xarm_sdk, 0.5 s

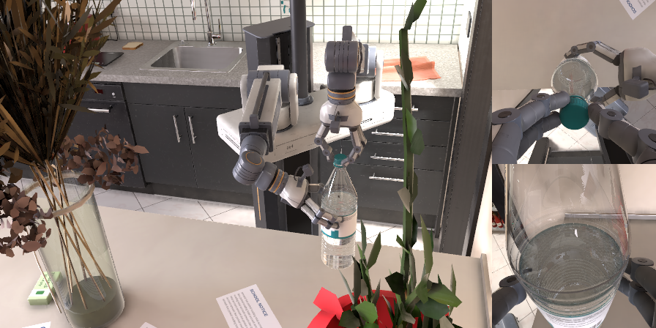R 524 -256 165, 53 69 -49, 79 -61 0, 77, tips 0 -49 146, 12 45 146, -12 46 147. L 532 -251 321, -1 0 -100, -76 -65 0, 21, tips 0 22 145, 12 -12 146, -12 -19 146. Camera 1329 -844 918, -78 35 -52, 45 89 -9
right.set_servo_cartesian([524.3, -255.9, 165.1, 179.4, -60.9, 53.0])
right.set_gripper_position(522)
right.move_thumb(0.0, -48.6, 145.6)
right.move_index(11.5, 45.5, 146.4)
right.move_middle(-11.5, 46.2, 146.7)
left.set_servo_cartesian([532.1, -250.9, 320.8, 179.7, 0.3, -49.6])
left.set_gripper_position(138)
left.move_thumb(0.0, 21.7, 145.0)
left.move_index(11.5, -12.4, 146.0)
left.move_middle(-11.5, -19.3, 145.7)

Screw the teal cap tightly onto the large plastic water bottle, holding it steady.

right.set_servo_cartesian([524.5, -256.0, 166.3, 180.0, -61.0, 52.6])
right.set_gripper_position(424)
right.move_thumb(0.0, -27.8, 143.8)
right.move_index(11.5, 28.4, 144.7)
right.move_middle(-11.5, 29.3, 145.7)
left.set_servo_cartesian([527.4, -251.3, 319.1, 179.6, 0.2, -107.3])
left.set_gripper_position(37)
left.move_thumb(0.0, 8.4, 140.7)
left.move_index(11.5, -6.4, 144.0)
left.move_middle(-11.5, -7.4, 141.7)
